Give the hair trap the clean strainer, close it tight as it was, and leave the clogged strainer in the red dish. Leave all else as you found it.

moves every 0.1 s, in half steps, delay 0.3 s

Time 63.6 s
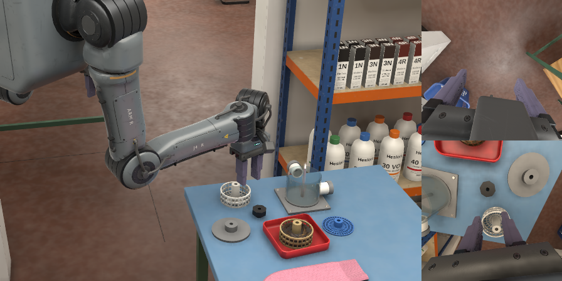C529 R526721605500600499420500440037e463673544 L418718710500600500580500440094e374669631

R496504505
hold
R500500500
R500504500
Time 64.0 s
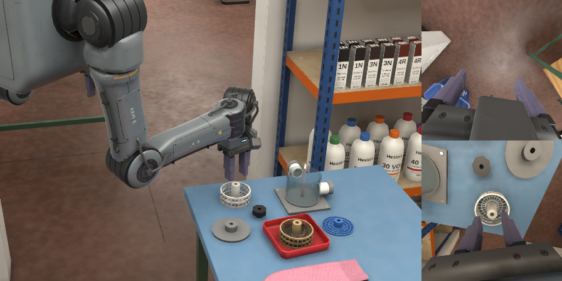C529 R522724610500600499420500440037e463673544 L418718710500600500580500440094e374669631

R499524498
R499542496
R499546496
R502536499
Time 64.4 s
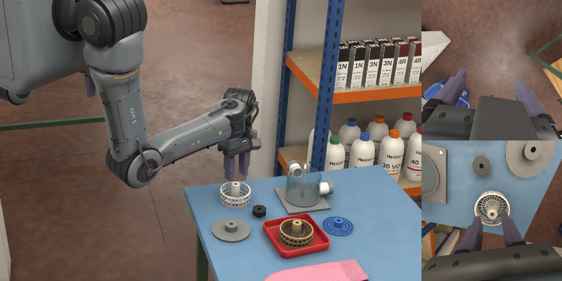C529 R522726610500600500420500439037e464673543 L418718710500600500580500440094e374669631

R501518502
hold
hold
R500500500500500500476
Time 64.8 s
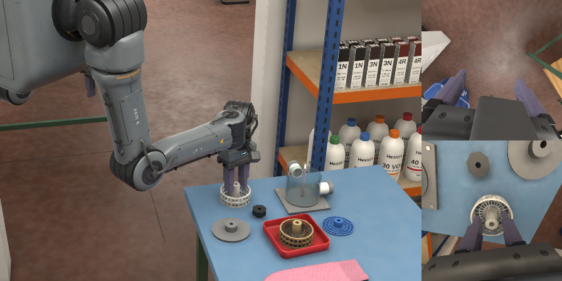C529 R522734610500600499420500439037e466674541 L418718710500600500580500440094e374669631

hold
hold
hold
hold
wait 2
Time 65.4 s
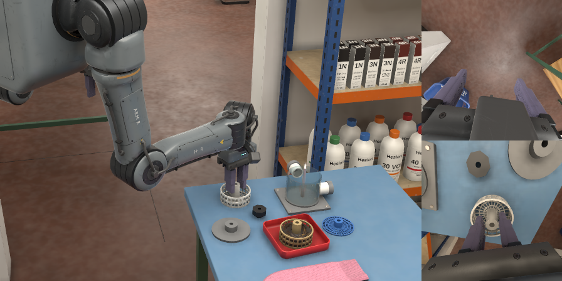C529 R522734610500600500420500439022e466674541 L418718710500600500580500440094e374669631

hold
R500476500500500500490
R500450500
R500426500
R503410500
R510404500
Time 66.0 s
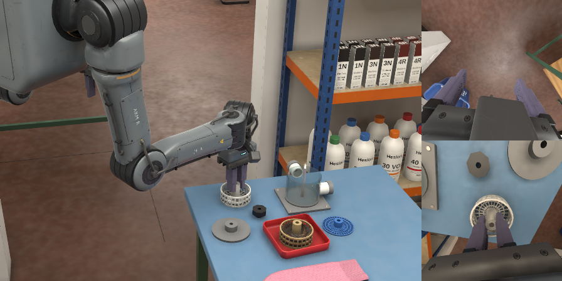C529 R522732610500600500420500439020e465674541 L418718710500600500580500440094e374669631

R520406500
R541414501
R562430503
R584454501500500500500
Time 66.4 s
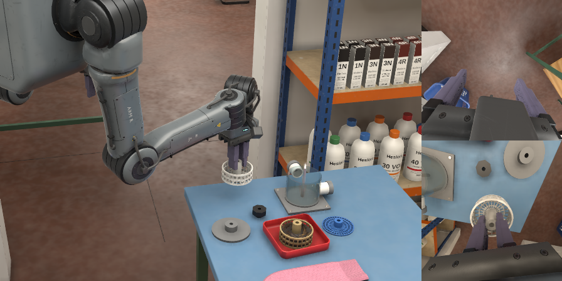C529 R523713610500600500420500439020e461673548 L418718710500600500580500440094e374669631

R596478500
R600492502
R600498502
R598504500
